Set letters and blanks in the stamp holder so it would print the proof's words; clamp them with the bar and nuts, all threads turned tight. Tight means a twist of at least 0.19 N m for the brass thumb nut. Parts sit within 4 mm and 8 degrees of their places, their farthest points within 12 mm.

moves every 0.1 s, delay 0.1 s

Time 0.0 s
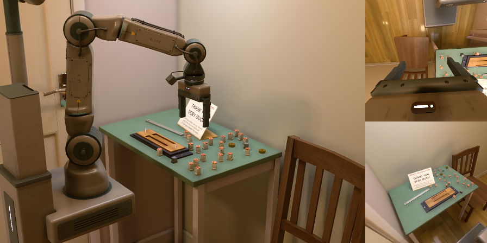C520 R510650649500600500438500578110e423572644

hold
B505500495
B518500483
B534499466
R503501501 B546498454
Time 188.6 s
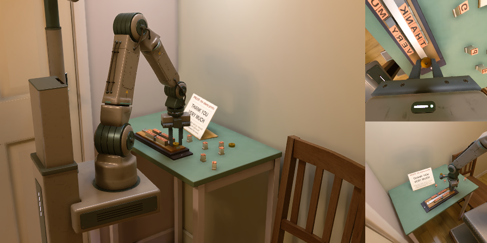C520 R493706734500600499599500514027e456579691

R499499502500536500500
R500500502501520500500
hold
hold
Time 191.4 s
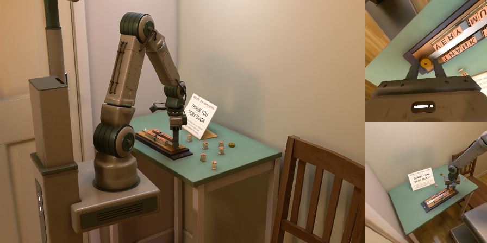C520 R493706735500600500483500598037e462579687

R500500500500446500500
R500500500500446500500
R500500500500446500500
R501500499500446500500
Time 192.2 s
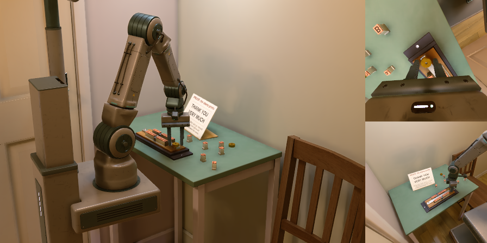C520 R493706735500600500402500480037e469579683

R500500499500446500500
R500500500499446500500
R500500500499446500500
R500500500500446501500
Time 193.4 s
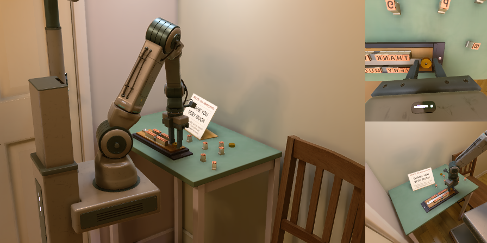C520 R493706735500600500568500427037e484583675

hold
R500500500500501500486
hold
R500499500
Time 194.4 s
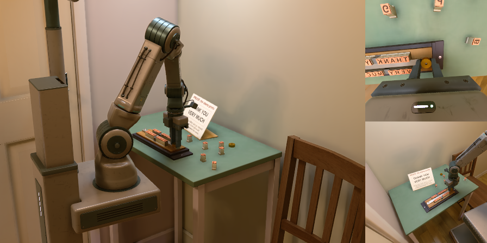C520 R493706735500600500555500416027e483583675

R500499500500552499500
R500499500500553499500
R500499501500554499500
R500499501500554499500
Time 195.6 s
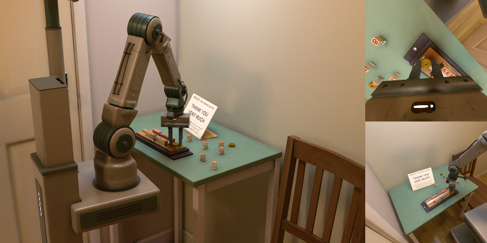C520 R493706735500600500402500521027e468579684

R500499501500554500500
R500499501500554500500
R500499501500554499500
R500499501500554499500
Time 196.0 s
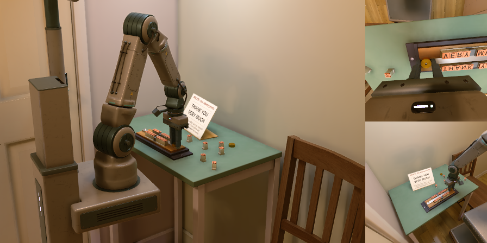C520 R493706735500600500447500585027e464579686

R500499501500554500500
R500500501500554500500
R500500501500553500500
R500500501500553500500
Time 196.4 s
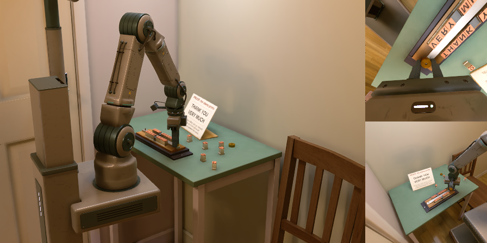C520 R493706735500600500525500597027e461579688

R500500501500554500500
R500500501500554500500
R500500501501554500500
R500500501501554500500
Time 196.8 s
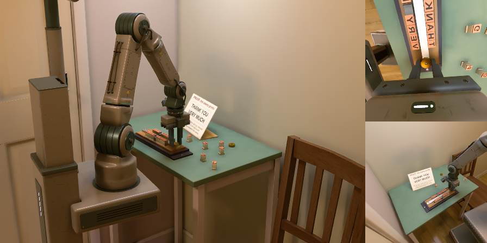C520 R493706735500600499587500550027e457579690

R500500501500549500500
R500500500500500500500
hold
hold
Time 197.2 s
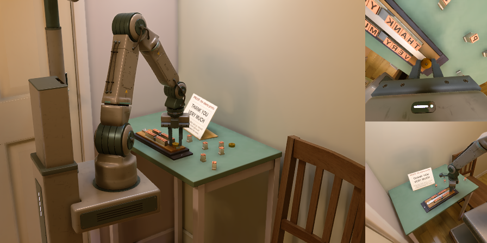C520 R493706735500600500600500504027e455579692

hold
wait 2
R500499499500501500500
R500499499500504500500
R500499500
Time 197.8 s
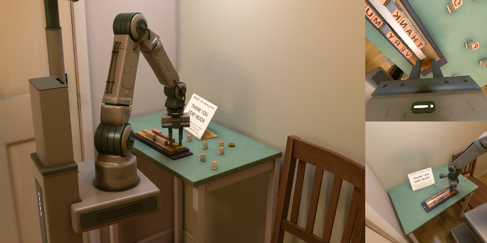C520 R493706735500600500599500510027e456579692

hold
hold
R500499500500502500513
hold
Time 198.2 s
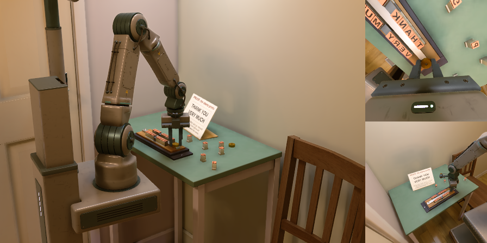C520 R493706735500600500600500508028e455579692

hold
R500500500500500500500
R500496500
R500488500
R502485500500496500500
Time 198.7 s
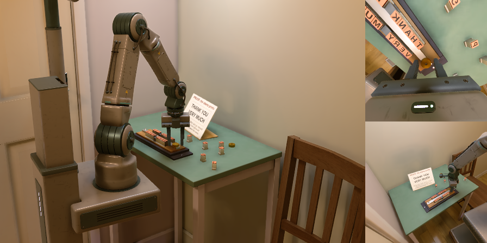C520 R493706735500600500600500507040e455579691

R507490502500490500500
R513496504500481500500
R519498506500472500500
R524497507500465500500
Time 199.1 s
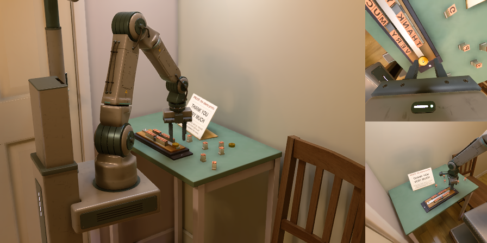C520 R496701736500600500597500522040e456578689

R528498508500461500500
R529498508500458500500
R529498509500457500500
R529499509500458499500
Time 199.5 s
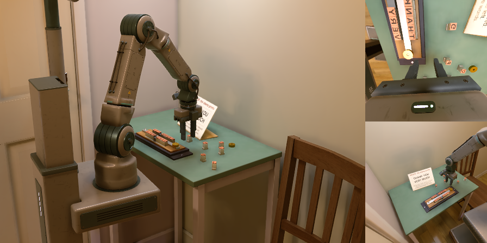C520 R507700739500600500570500571040e463581691

R529500509500458499500
R529499508500457500500
R529499508500457500500
R529500509500458500500
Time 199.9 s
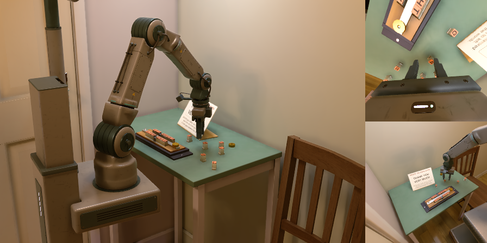C520 R519700743500600500514500599040e472584693

R528501509500458500500
R528501509500458500500
R529501508500457500500
R529502508500457500500
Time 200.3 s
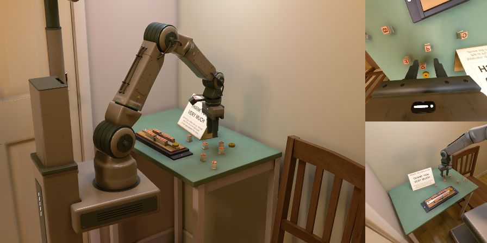C520 R532700747500600500453500588040e483589694

R529503509500458500500
R527503509500460499500
R526503508500462499500
R522504506500468500500
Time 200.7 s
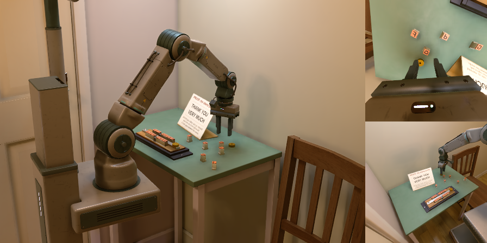C520 R544701751500600500410500544040e493596694

R516505504500476500500
R509504503501486500500
R503501502501494500500
hold
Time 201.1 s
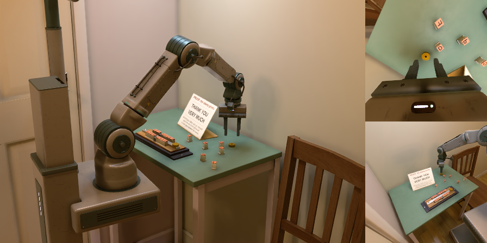C520 R551703753500600500400500509040e500601694

hold
hold
R499508499500495500500
R499516499499491500500
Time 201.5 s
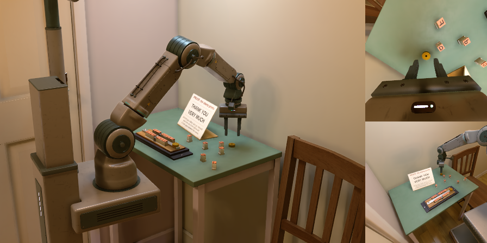C520 R552703753500600501400500507040e500601694

R500521499500492500500
R500522500500496500500
R500518499
R500512499
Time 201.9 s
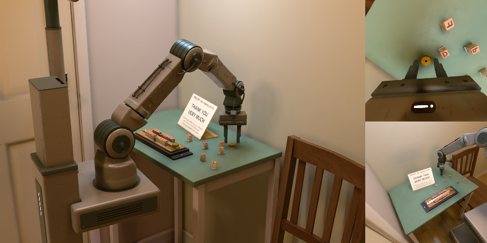C520 R551712753500600500400500497040e503605695

R500506499
R500502500
hold
hold
R500499500500499500483
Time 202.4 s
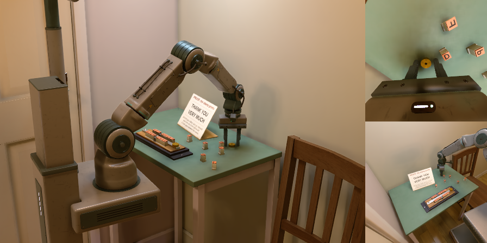C520 R551715752500600500400500498040e504606696

hold
hold
hold
R500499500
R500492500
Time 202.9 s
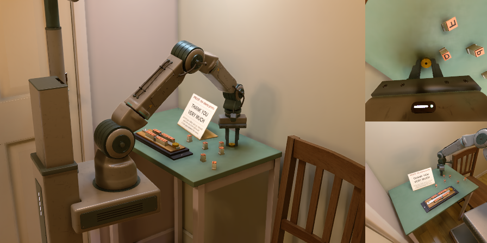C520 R551714753500600500400500497027e504606696

R500483500
R500476499
R498475500500499500500
R492481502500494500500
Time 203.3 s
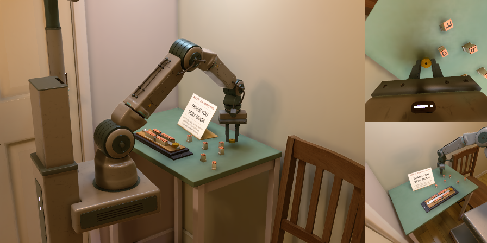C520 R551708752500600500400500497027e502603695

R483490505499486500500
R471495508499476500500
R461496511500468500500
R455496513500463500500
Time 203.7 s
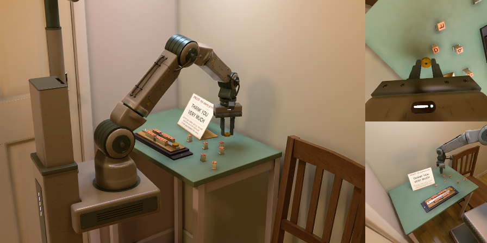C520 R544703755500600499403500476027e498599693

R451497514500459500500
R450498515500458501500
R449499514500458501500
R450499515500458500500
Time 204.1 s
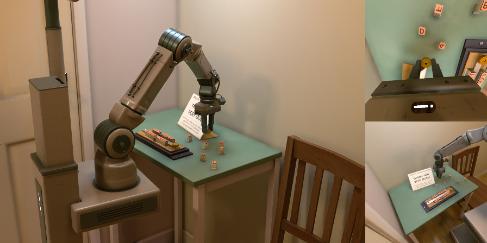C520 R521701761500600500439500421027e492594692

R449499515500458500500
R449500515499458501500
R450501514499458501500
R450501515500458500500
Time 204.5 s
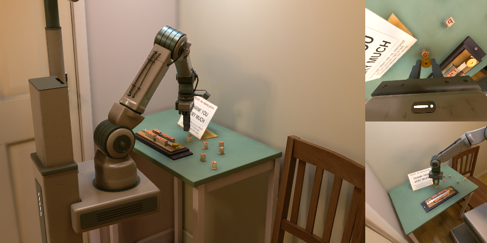C520 R501701767500600500490500401027e489593694

R450500514500458500500
R450500515500458501500
R450501514500459501500e501510515
R453502514500461501500
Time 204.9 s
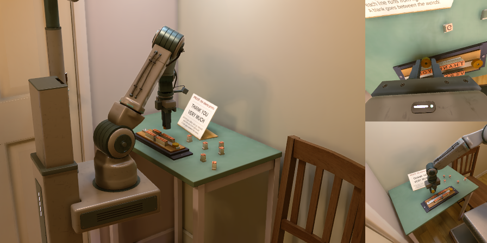C520 R480701773500600500551500414027e487595699

R458501512500464500500
R467501510500472500500
R477501506500482500500
R489501503500491501500
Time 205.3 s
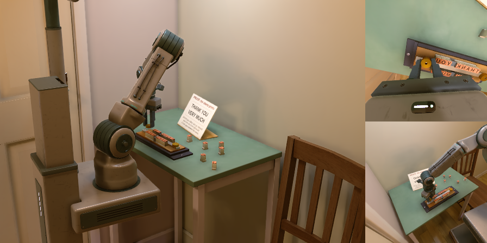C520 R462702778500600500587500451027e487599706

hold
hold
hold
R500501501
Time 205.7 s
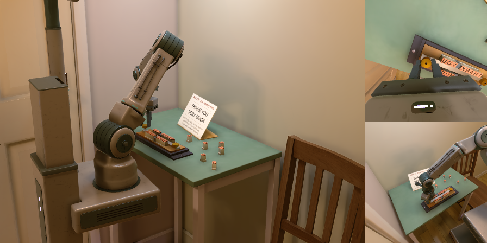C520 R459702779499600500591501458027e487600707

R500502501500500499500
R500503501
R500504500
R501504500
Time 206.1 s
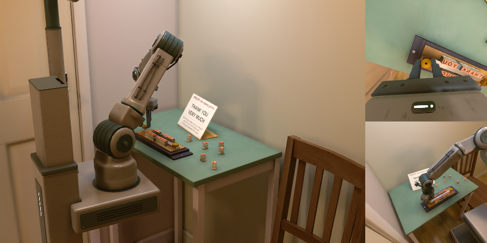C520 R459703780500600500591500458027e487600708

R501504500
R500503500
R500503499
R500502499
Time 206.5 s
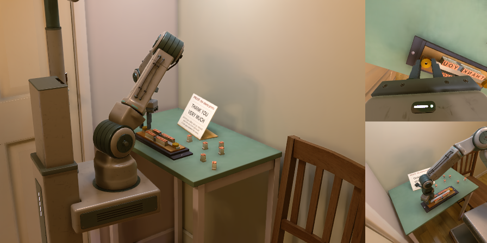C520 R459705780500600500591500458027e487601709

hold
R500502500
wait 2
R500502500500515500500
R500502500500531500500
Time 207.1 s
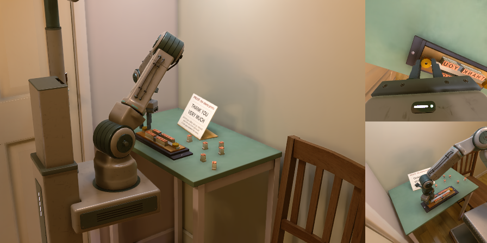C520 R459705780500600500590500456027e487601709

R500502500500543499500
R500501500500550499500
R500501500501554500500
R500501500501554500500
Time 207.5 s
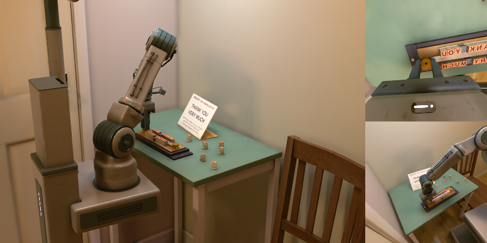C520 R459705780500600500544500410027e481598709

R500501500500554499500
R500501500500554499500
R500501500501554499500
R500501500501554500500
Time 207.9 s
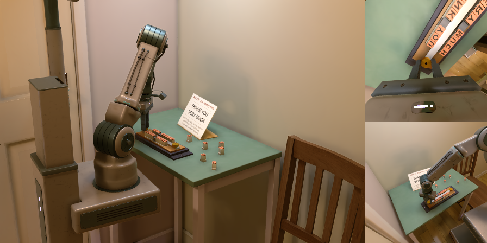C520 R459705780500600499466499406027e473594710

R500501500501554500500
R501501501501553499500
R500500501501553499500
R500500500501554499500
